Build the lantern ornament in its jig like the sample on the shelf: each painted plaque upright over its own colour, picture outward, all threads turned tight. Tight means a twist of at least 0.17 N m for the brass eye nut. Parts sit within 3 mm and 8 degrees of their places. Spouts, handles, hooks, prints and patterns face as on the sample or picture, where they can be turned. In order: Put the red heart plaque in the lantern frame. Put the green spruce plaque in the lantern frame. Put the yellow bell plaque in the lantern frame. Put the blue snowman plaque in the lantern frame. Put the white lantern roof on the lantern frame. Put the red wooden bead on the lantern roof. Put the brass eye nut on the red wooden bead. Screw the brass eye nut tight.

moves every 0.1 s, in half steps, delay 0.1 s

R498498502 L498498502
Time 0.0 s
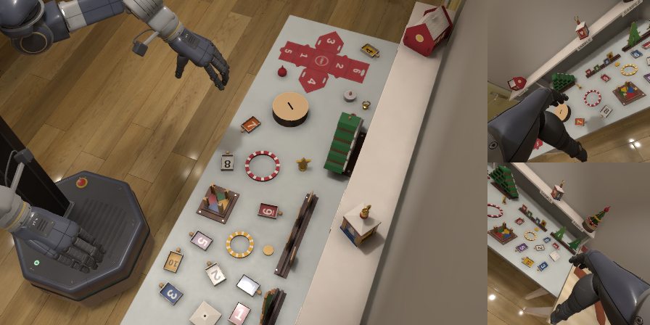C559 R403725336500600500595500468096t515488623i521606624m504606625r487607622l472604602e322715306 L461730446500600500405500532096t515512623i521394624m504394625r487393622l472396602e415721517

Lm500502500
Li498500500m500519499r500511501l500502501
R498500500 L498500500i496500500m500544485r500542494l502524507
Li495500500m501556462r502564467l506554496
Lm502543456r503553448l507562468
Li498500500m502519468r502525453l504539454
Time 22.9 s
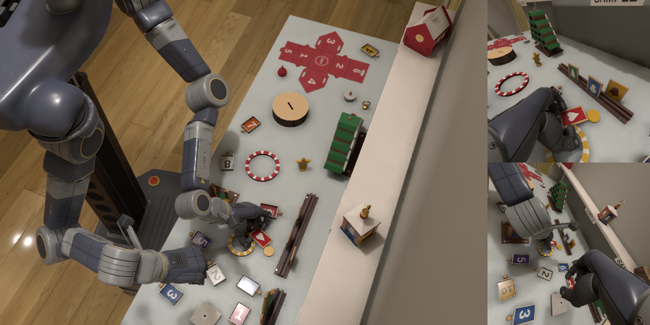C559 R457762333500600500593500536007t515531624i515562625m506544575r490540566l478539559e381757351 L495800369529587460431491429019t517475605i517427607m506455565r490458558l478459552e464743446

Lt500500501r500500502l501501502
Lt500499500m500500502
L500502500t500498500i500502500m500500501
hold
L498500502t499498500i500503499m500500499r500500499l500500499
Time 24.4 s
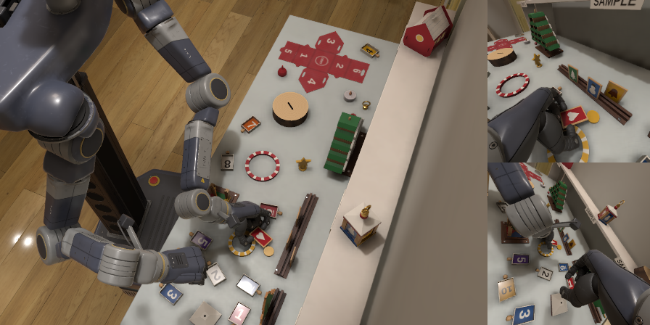C559 R457762333500600500593500536007t515531624i515562625m506544575r490540566l478539559e381757351 L495799369529587460430491429018t517474606i516427608m506456565r490458558l478459553e465743446

L498480502
L500480502
L500480502
L498480500
L498484502
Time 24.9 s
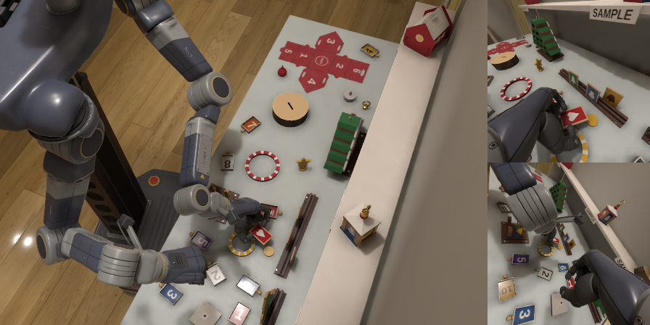C559 R457762333500600500593500536007t515531624i515562625m506544575r490540566l478539559e381757351 L495794369529587460430491429018t517475606i516427608m506456567r490459560l478460554e466743446

L498486502
hold
L500494502498502500500
hold
L498498502500500500500
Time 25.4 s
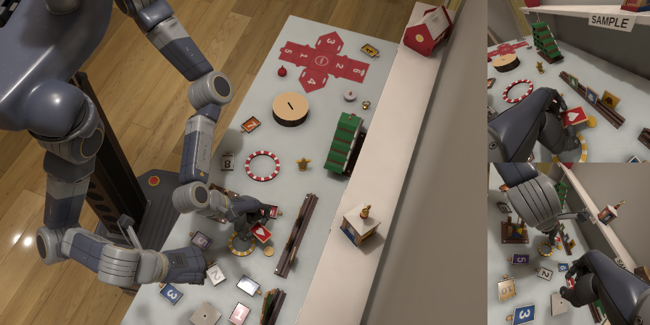C559 R457762333500600500593500536007t515531624i515562625m506544575r490540566l478539559e381757351 L495791368529587460430490429018t517475606i516427608m506456567r490459560l478460554e467742446

hold
hold
L498492502
L500482502
L500466504
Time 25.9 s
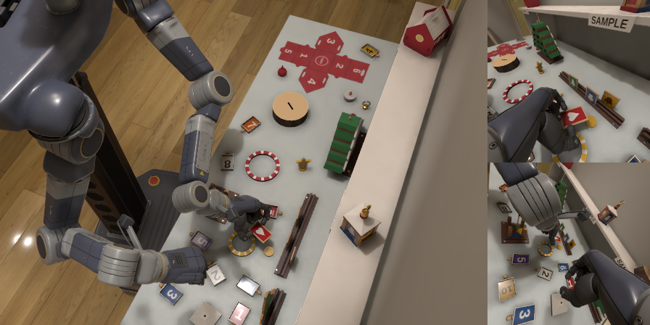C559 R457762333500600500593500536007t515531624i515562625m506544575r490540566l478539559e381757351 L495790368529587460430490429018t517475606i516427608m506456567r490459560l478460554e467742446

L498454504500502502500t501498499i500502499m500500501r500500501l501500501
L498448502504510504500
L498450502508518506500e524482505
L496456504513530509500e529480510
L494462504519542511500e529482514
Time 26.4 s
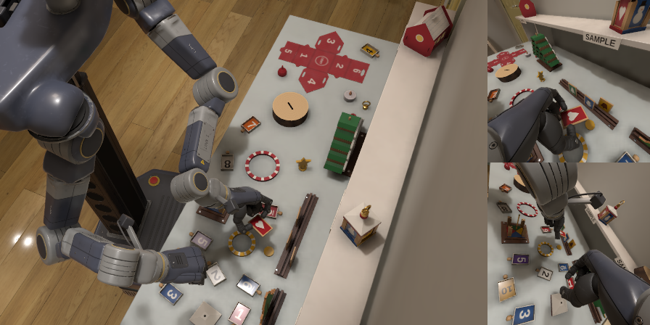C559 R457762333500600500593500536007t515531624i515562625m506544575r490540566l478539559e381757351 L495779369523589461425490434018t517474606i516427608m506456568r490459560l479460555e471739447

L492468504523548511500e529480512
L492470502525552511500
L492470502527552508500
L492470502526552506500
L490470503528552502500
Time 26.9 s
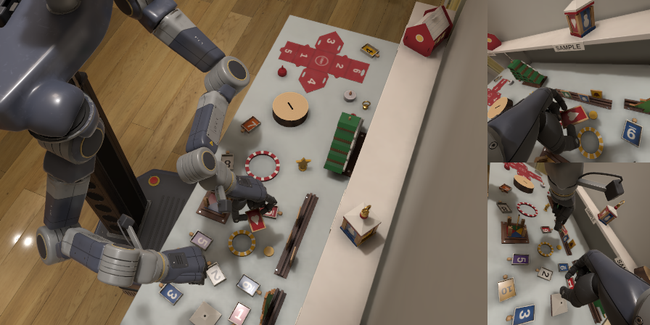C559 R457762333500600500593500536007t515531624i515562625m506544575r490540566l478539559e381757351 L492770370499597476405492471018t517474606i516427608m506456568r490459561l479460555e478734450

L490470503528554500500
L486474505528554498500e518468497
L483480509526552494500e518470499
L479486513525552490500
L477490517525552490500
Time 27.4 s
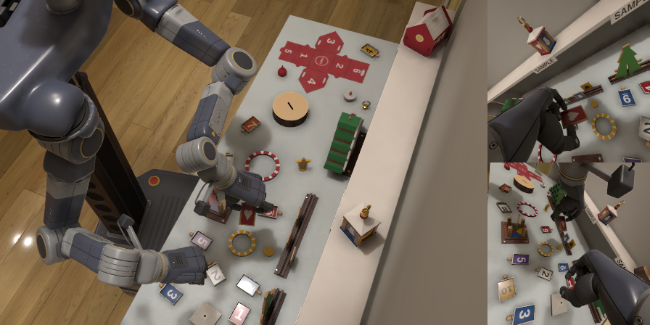C559 R457762333500600500593500536007t515531624i515562625m506544575r490540566l478539559e381757351 L489763371495600505402494520018t517474606i516427608m506456568r490459561l479460555e483726450

L473494522523552487500
L471496524523552485500
L471498524521552483500e515486513
L472498526519552481500e517484515
L470498526517552479500e515486515
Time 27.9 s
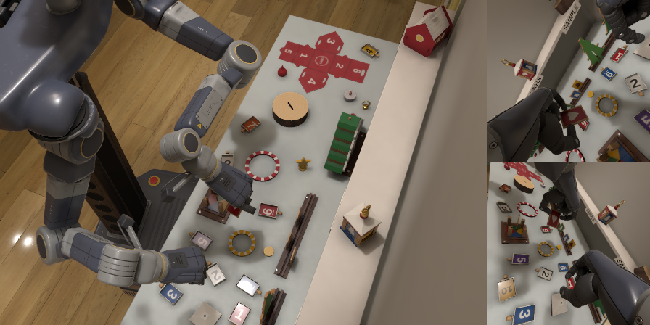C559 R457762333500600500593500536007t515531624i515562625m506544575r490540566l478539559e381757351 L483762377516595525423496563018t517474606i516427608m506456568r490459561l479460555e487722452

L470498526515552477500e515486517
L470498528513552477500e515486521
L470498530511552475500e518484525
L472498530508550473500e520480525
L472498532504550474500e520478529
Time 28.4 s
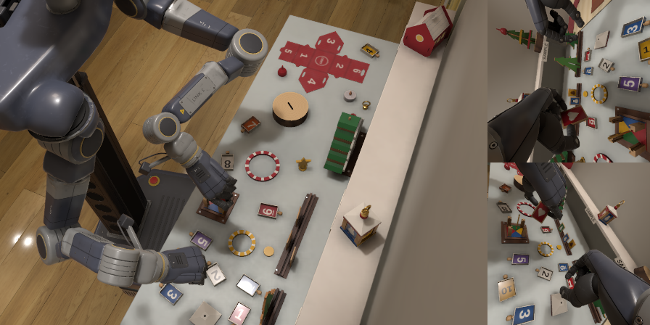C559 R457762333500600500593500536007t515531624i515562625m506544575r490540566l478539559e381757351 L476761384549584522463498593018t517474606i516427608m506456568r490459561l479460555e491718458

L470498532502552474500e520476533
L472500532500552474500e520472537
L474500532496552474500e521470543
L476500532494552474500e519468545
L476502532492548474500e519468545
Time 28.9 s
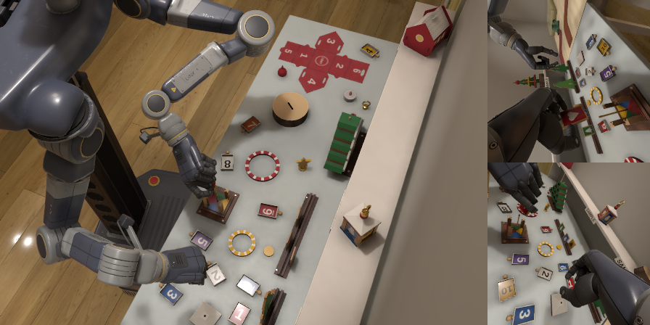C559 R457762333500600500593500536007t515531624i515562625m506544575r490540566l478539559e381756351 L469760391573568492511500599018t517474606i516427608m506456568r490459561l479460555e497711468

L478504531491544479500
L483512525491536485500
L489520517493524488500
L493526508498512494500
L496532502
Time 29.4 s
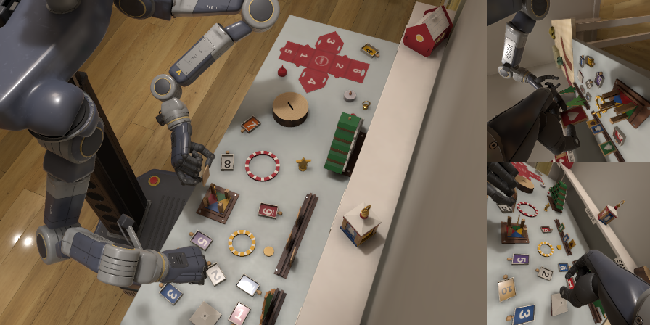C559 R457762333500600500593500536007t515531624i515562625m506544575r490540566l478539559e381757351 L465762396576551459547501588018t517474606i516427608m506456568r490459561l479460555e500706479

L500534502500502500500
L498534502e496516498
L500532502e496516496
L498528502e496516496
L498520502
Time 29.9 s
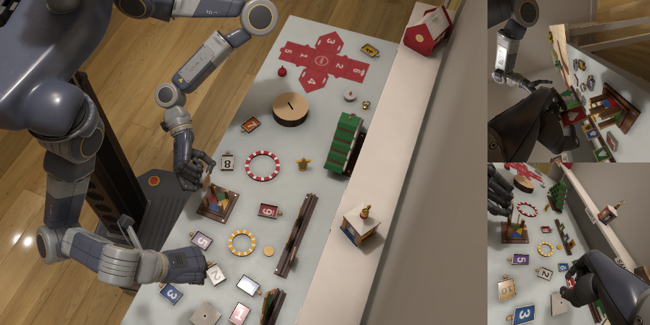C559 R457762333500600500593500536007t515531624i515562625m506544575r490540566l478539559e381757351 L464771396575551457549501587018t517474606i516427608m506456568r490459561l479460555e499711479

L498510502
L498504502
hold
hold
L500502502500500498500
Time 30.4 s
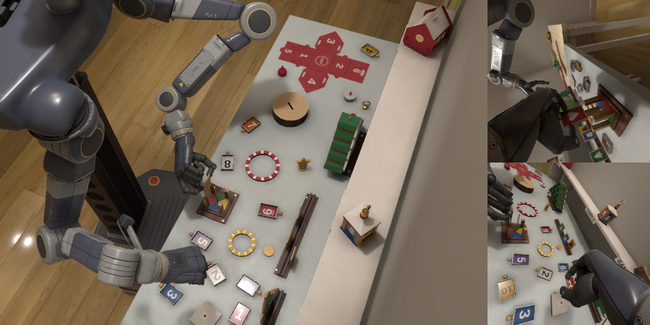C559 R457762333500600500593500536007t515531624i515562625m506544575r490540566l478539559e381757351 L464775396575551458549500587018t517474606i516427608m506456568r490459561l479460555e498713479

L500504502
L498506502500502496500
L498508502500502496500
L498510502
L498510502500500498500
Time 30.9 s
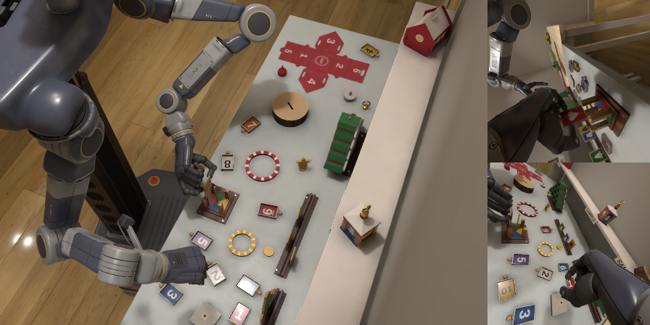C559 R457762333500600500593500536007t515531624i515562625m506544575r490540566l478539559e381757351 L464776396576549457550499587018t517474606i516427608m506456568r490459561l479460555e498714478

L498508502
hold
L500502502
hold
hold
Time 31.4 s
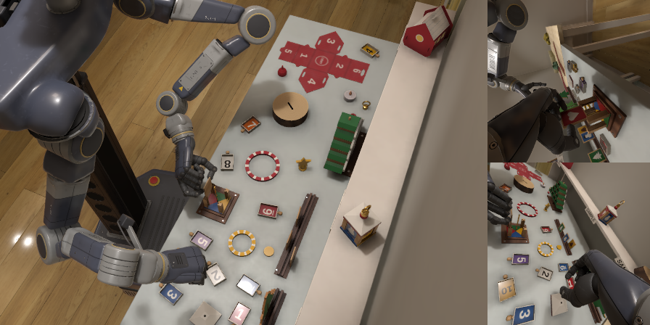C559 R457762333500600500593500536007t515531624i515562625m506544575r490540566l478539559e381757351 L464778396576549457550499587018t517474606i516427608m506456568r490459561l479460555e497715478

hold
L498500502
L498502502
L498508502
L498512502
L498514502
L498514502
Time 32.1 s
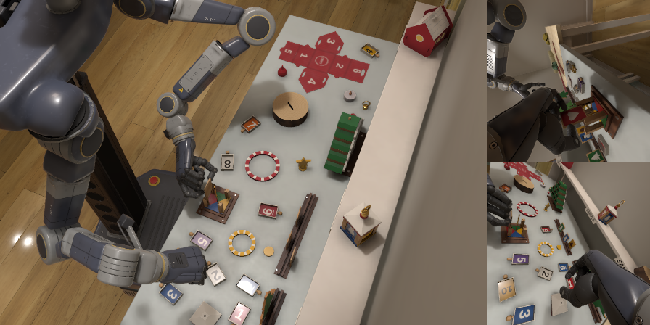C559 R457762333500600500593500536007t515531624i515562625m506544575r490540566l478539559e381757351 L464780396576549457550499587018t517474606i516427608m506456568r490459561l479460555e497716478

L498514502
L498512502
L498508502
L500504502t499499500i500501500
L500502502t500499500
